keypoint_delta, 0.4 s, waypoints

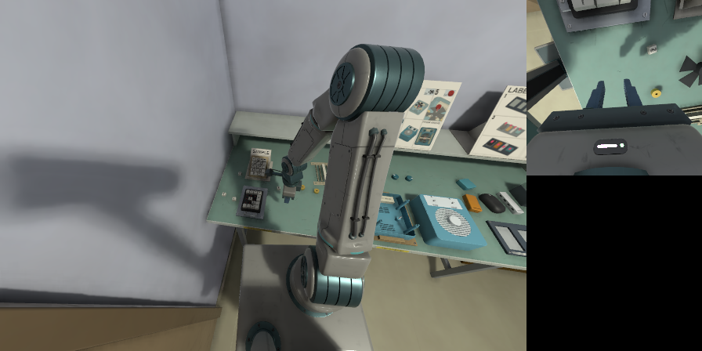R 106 677 393, 0 100 0, 18 0 98, 35. Base. Camera 767, 0 80 60, 100 0 0

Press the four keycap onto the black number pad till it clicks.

R662500515496500495501500503 B500500500
